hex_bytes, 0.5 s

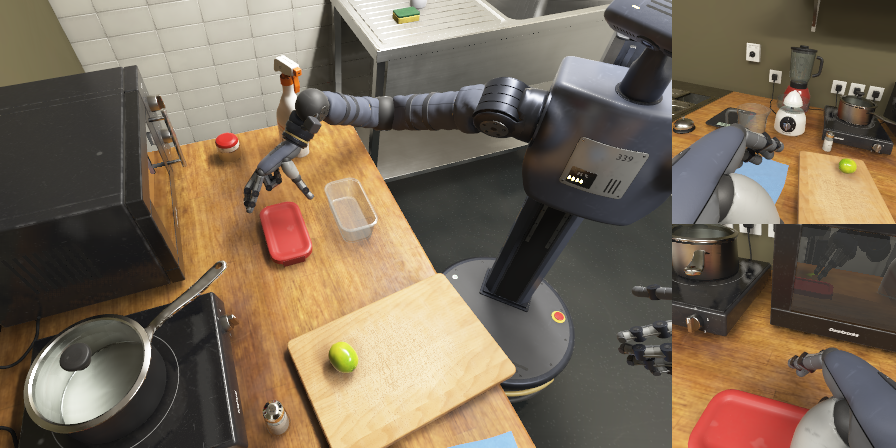R -134 690 635, 12 86 -49, -97 -1 -24, 96, tips 7 -22 118, 22 116 120, 4 116 124, -10 43 56, -22 42 50. L 398 523 269, -68 65 34, 61 24 75, 96, tips 15 12 123, 21 -106 124, 4 -106 125, -13 -107 122, -28 -104 102. Camera 782, -1 77 64, 100 1 0

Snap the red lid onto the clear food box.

730807B0E8737BA75A000800800800800800800800800800800800800800800800800800800800800800000800800800800800800800800800800800800800800800
